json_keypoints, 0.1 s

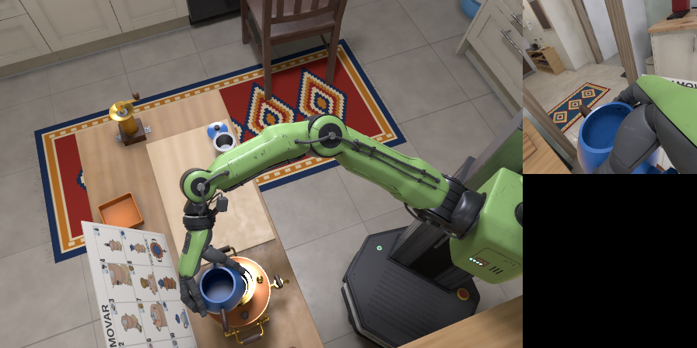R 527 -484 354, 16 75 -64, 98 -22 -1, 96, tips 14 -12 123, 21 101 126, 4 100 126, -13 99 122. Camera 632 -307 1249, -38 -24 -89, -52 85 -1
{"arm": {"points": [507.6, -573.8, 431.3, 470.1, -471.0, 355.2, 583.3, -496.1, 353.8], "thumb": [13.9, -11.8, 122.8], "index": [20.6, 101.4, 125.6], "middle": [4.0, 99.7, 126.4], "ring": [-12.8, 99.0, 122.3]}}

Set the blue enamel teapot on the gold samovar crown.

{"arm": {"points": [505.7, -575.9, 431.8, 474.5, -474.5, 355.8, 574.9, -496.5, 354.7], "thumb": [14.0, 19.2, 126.8], "index": [18.6, 87.9, 128.4], "middle": [4.9, 89.6, 126.5], "ring": [-10.9, 92.2, 123.1]}}
